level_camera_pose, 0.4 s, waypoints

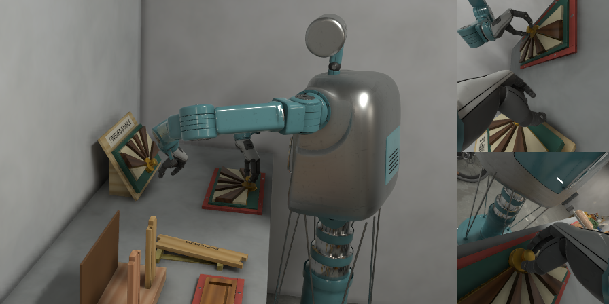R 130 708 1730, 0 100 0, 37 0 -93, 27, tips 15 26 125, 24 68 126, 6 69 126. L -160 666 1609, -41 88 26, -66 -8 -75, 26, tips 15 -18 124, 15 -75 126, 7 -44 74. Base. Camera 1529, 2 34 94, 100 -7 0
R533677683500600500537500407027t500500500i500500500m500500500 L460666652459588526434492425026t500500500i500500500m500500500 B500500500

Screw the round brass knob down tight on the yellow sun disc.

R533677682500600500488500401009t500504499i500496500m500494500 Lm500500499
